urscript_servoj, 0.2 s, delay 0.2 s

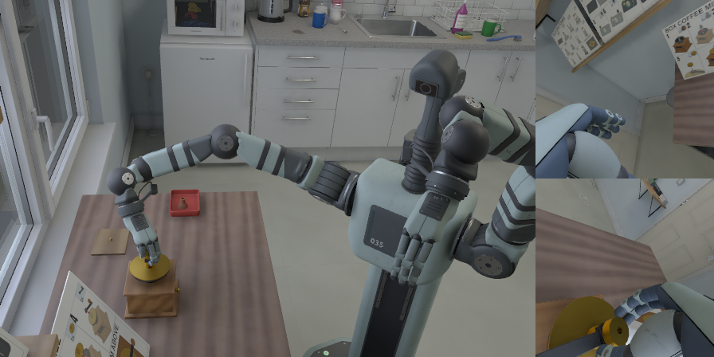R joints 134 55 -12 53 -46 -80 -77, 452 -511 164, 0 0 -100, 29 96 0, 34, tips 13 16 105, 20 63 106, 5 63 106, -8 34 55. L joints 169 10 52 75 75 -48 -33, 452 108 505, 0 0 -100, -100 0 0, 81, tips 13 10 103, 18 -89 104, 3 -89 105, -11 -90 102. Torso joints 647. Base. Camera 1088 230 1023, -71 -45 -54, -57 82 7
servoj([2.3389, 0.9548, -0.2180, 0.9336, -0.8008, -1.3887, -1.3428]) # right
rq_move(148) # right
set_thumb([0.013, 0.016, 0.105]) # right
set_index([0.020, 0.063, 0.106]) # right
set_middle([0.005, 0.063, 0.106]) # right
set_ring([-0.008, 0.034, 0.055]) # right
servoj([2.9583, 0.1683, 0.9055, 1.3007, 1.3061, -0.8318, -0.5781]) # left
rq_move(0) # left
set_thumb([0.013, 0.010, 0.103]) # left
set_index([0.018, -0.089, 0.104]) # left
set_middle([0.003, -0.089, 0.105]) # left
set_ring([-0.011, -0.090, 0.102]) # left
set_torso([0.647])
set_base([0.000, 0.000, 0.0000])

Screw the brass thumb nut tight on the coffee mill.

servoj([1.9555, 0.8648, 0.2165, 0.5352, -0.4760, -1.9705, -2.1003]) # right
rq_move(175) # right
set_thumb([0.013, 0.017, 0.105]) # right
set_index([0.020, 0.055, 0.106]) # right
set_middle([0.005, 0.055, 0.106]) # right
servoj([2.9598, 0.1695, 0.9068, 1.3022, 1.3083, -0.8318, -0.5784]) # left
set_base([0.000, 0.000, -0.0005])
